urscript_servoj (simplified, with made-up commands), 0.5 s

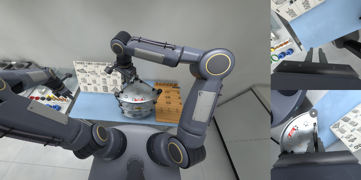R joints -17 45 55 81 -43 92 -70, 374 85 371, 0 0 -100, 58 82 0, 11. L joints 30 8 -12 107 -17 53 -64, 309 476 231, 0 0 -100, -50 -86 0, 20. Torso joints 523. Base. Camera 42 7 784, 55 4 -84, 8 -100 0
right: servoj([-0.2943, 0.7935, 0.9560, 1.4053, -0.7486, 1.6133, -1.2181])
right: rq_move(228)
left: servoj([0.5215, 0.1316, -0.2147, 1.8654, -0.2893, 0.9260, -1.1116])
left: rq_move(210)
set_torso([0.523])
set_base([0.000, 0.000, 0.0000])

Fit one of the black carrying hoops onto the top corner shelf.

right: servoj([-0.2943, 0.7958, 0.9562, 1.4047, -0.7503, 1.6145, -1.2263])
right: rq_move(152)
set_base([0.000, 0.000, -0.0001])
